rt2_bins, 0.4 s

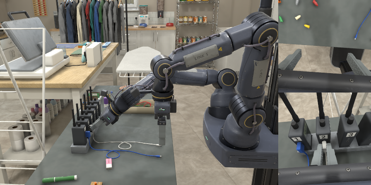R 694 122 888, 77 1 -64, 1 -100 0, 9. L 389 378 1004, 0 0 -100, 0 -100 0, 110. Base. Camera 391 1159 1426, 9 -94 -34, -100 -8 -2

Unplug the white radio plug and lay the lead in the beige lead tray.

0 103 125 152 129 126 125 255 127 128 128 128 128 128 0 128 128 128
